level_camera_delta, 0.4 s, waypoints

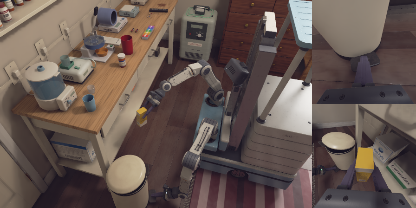R -109 1135 1034, -65 56 -52, -65 -5 76, 39. L -40 1615 700, -81 56 16, 19 0 98, 0. Camera 1668, -1 71 71, 100 1 0

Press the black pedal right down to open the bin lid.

R500500500500500500495 L502528502500500497500
